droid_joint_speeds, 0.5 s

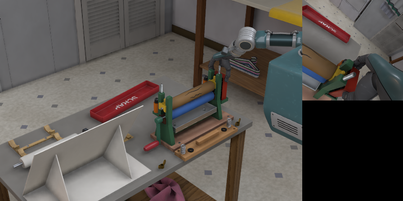R joints 56 64 -66 94 53 -53 38, 600 -322 197, 0 0 -100, 100 -3 0, 58, tips 15 11 124, 24 84 125, 7 85 125, -10 40 61, -21 39 56. Torso joints 795. Base. Camera -478 1069 1116, 63 -58 -51, -68 -73 -1

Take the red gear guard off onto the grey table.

[0.04, 0.09, 0.05, -0.03, 0.16, 0.00, -0.17, 0.55, 0.000, 0.000, 0.000, 0.000, 0.000, 0.000, 0.000, 0.000, 0.000, 0.000, 0.001, -0.006, -0.001, 0.002, -0.005, 0.000, 0.000, 0.000, 0.000]
